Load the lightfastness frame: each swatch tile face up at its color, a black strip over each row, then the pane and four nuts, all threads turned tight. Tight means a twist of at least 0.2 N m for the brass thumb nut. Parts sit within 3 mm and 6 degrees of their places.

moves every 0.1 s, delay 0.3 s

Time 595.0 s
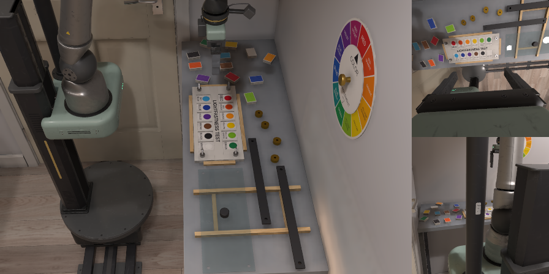C548 R507697494500600500505500400110e420636520

hold
B500495500
B500482500
B500466500
B500455500
B500454500
B500462500
B500477500
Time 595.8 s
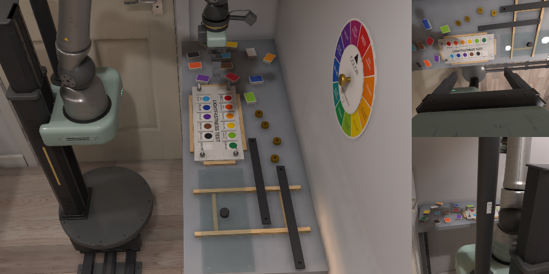C548 R508696484500600500505500400110e421636512

hold
hold
hold
hold
hold
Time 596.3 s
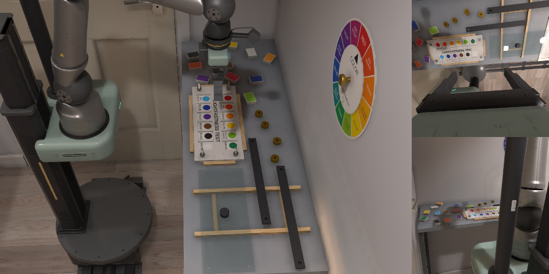C548 R508697469500600500505500400110e422636495

R501505508500498500460
R503512517500496500460
R506521531500492500460
R508529543500489500488
R509534552500487500500
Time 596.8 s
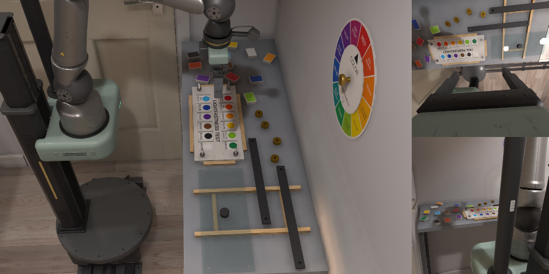C548 R509698472500600500507500400087e421636496

R509536554500487500500
R510537554500486500500
R510537554500486500500
R509537555500486500500
R509536555501486499500
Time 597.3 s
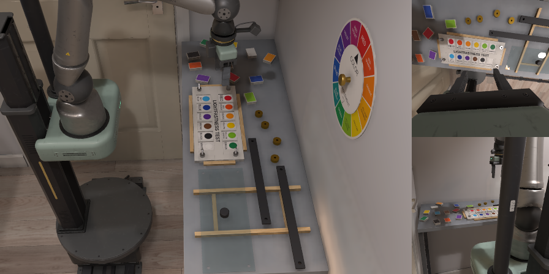C548 R513716498500600500529500404060e424637499

R510536555501487499500
R510536554500487500500
R510537554500486500500
R510537554501486500500
R510536554501486500500
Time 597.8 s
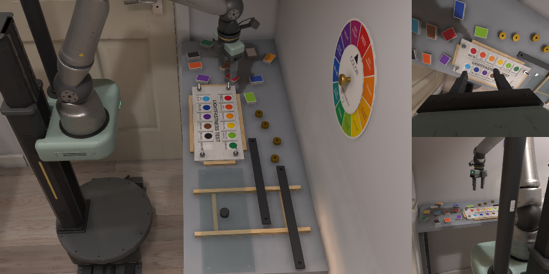C548 R518736529500600500553500415060e437641504

R509536552500487499500
R506536540500490499500
R504535525500494500500
R503527511
R501518503501499499500
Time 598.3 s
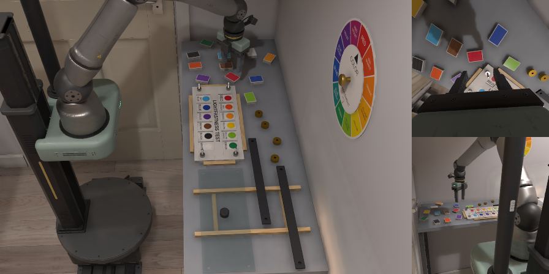C548 R523757558500600500573500432060e455652515

R500508499
R500503499500500500500
hold
hold
hold
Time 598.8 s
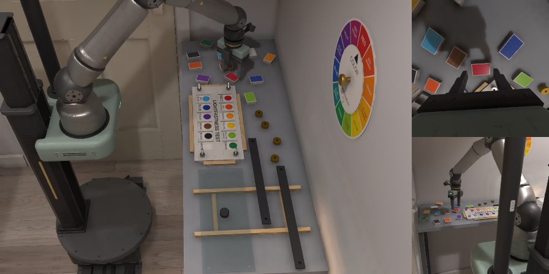C548 R524768563500600500576500435060e462659520

R501503499500501500500
R501508499500502500500
R501512500
R500512500
R500510500
R500506500
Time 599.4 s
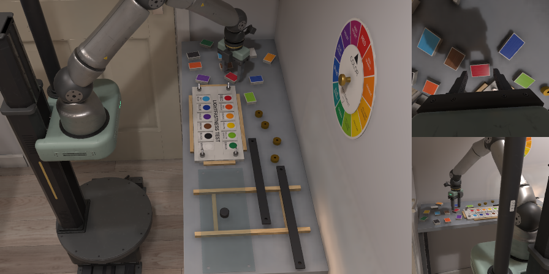C548 R525769562500600500575500434060e463660520

R500503500
hold
hold
R500499501500500500477
hold
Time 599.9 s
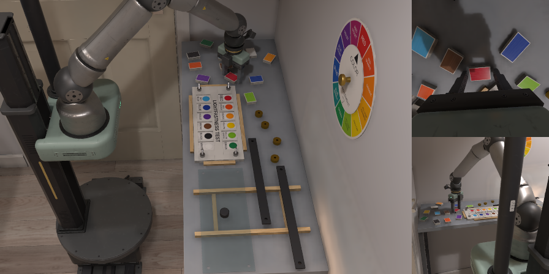C548 R525774562500600500575500434060e465661521

R500500500
hold
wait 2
R500493500
R500483500
R499471498500498500500
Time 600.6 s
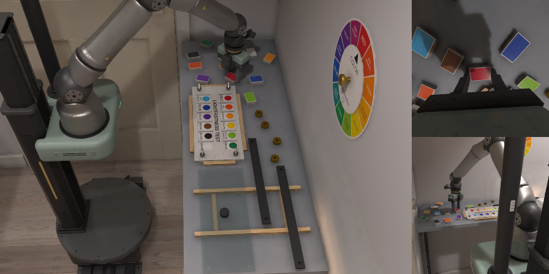C548 R525774562500600500575500434047e465661521

R499466493500495500500
R496472481500486500500
R493484471500477500500
R491493464500472500500
R491499462500469501500
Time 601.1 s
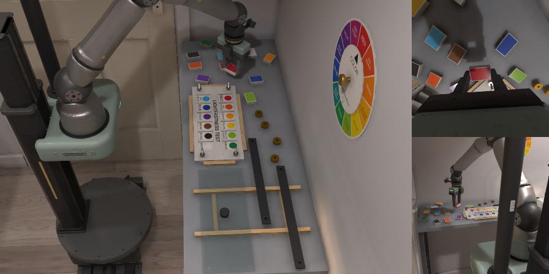C548 R524761560500600500579500439047e460656518

R491503462500469501500
R492507466499472500500
R493516476499480500500
R496524486500489500500
R499522494500495500500
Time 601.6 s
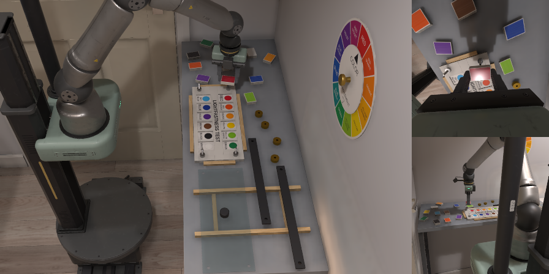C548 R519759540500600500599500489047e454650505

R500514498
R500507500
hold
hold
hold
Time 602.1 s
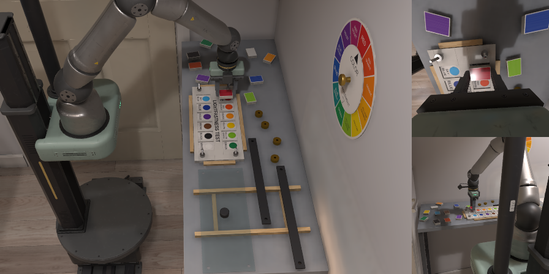C548 R518769534500600500600500505047e457652501

hold
R500503500
R500506500
R500507500
R500505500
R500503500
hold
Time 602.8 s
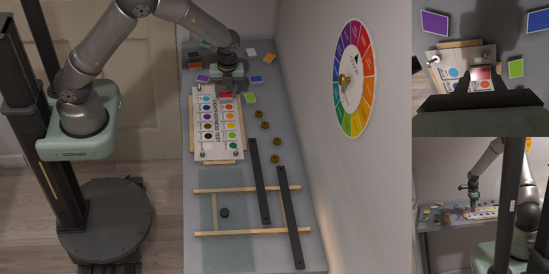C548 R518771534500600500600500505047e458653501

hold
R500500500500500500511
hold
hold
hold
R500495500
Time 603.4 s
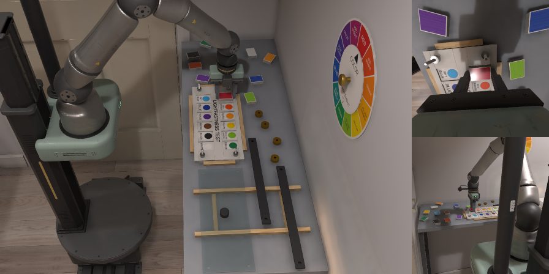C548 R518772534500600500600500505051e458654501

R500486500
R497477505
R491470514500499500503
R483474528500498500500
R473487543500496500500
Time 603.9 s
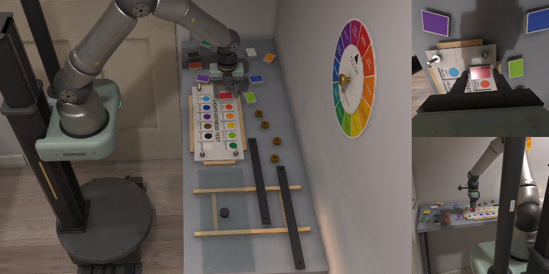C548 R518769534500600500600500505058e457652501

R467497552500495501500
R465500555500495500500
R466501554500496500500
R468500552500496500500
R473506543501496500500
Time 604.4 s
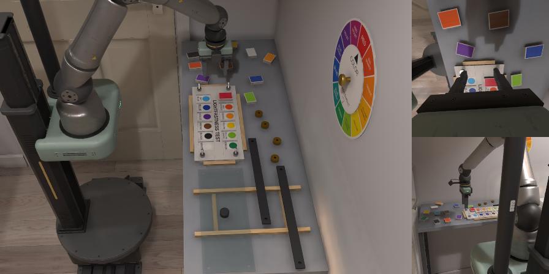C548 R507759553500600500599500510061e448647508

R482518529
R491523516500499501500
R496520506
R499512501
hold
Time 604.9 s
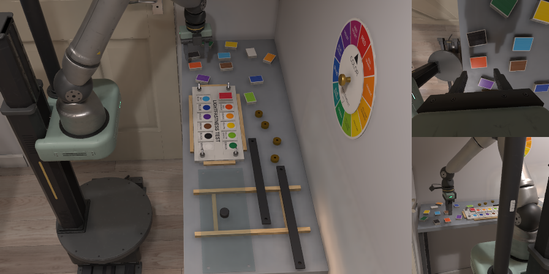C548 R491763577501600500599499517061e448648520

R500501500
hold
hold
hold
R501504500
R501508500
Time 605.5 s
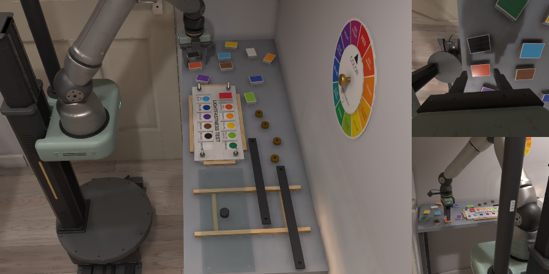C548 R490769579500600500598500518061e451651522

R500510500
R500510499
R500509499e506504499
R500505500
R500502500
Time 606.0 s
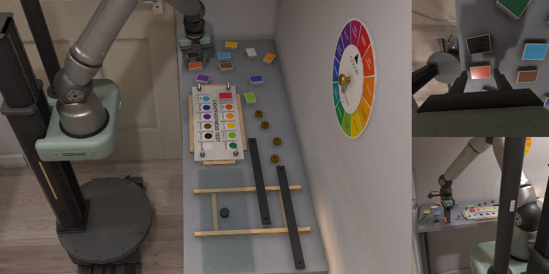C548 R490772579500600500598500518061e453652523

hold
hold
R500500500500500500476
hold
hold
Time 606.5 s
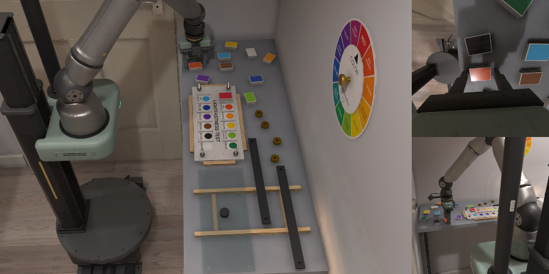C548 R490774579500600500598500518061e455654523

hold
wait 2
R500491500
R501480499
R502468496
R506464489500501500500
